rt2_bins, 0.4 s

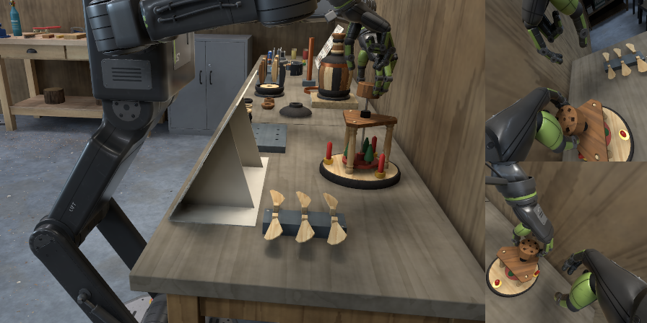R 523 5 320, 0 1 -100, 97 23 0, 45, tips 15 17 124, 24 77 126, 6 77 125, -10 40 66, -22 40 59. L 562 128 241, -2 -2 -100, -47 88 0, 54, tips 15 -10 124, 24 -79 125, 7 -79 125, -10 -42 58, -22 -42 52. Base. Camera 362 -1007 464, -11 93 -36, 99 12 1

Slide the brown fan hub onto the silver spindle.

0 128 128 128 128 128 128 136 128 128 128 128 128 128 128 128 128 128 128 128 128 128 128 127 128 122 128 128 128 150 128 128 128 128 128 128 128 128 128 128 128 128 128 128 128 128 128 128
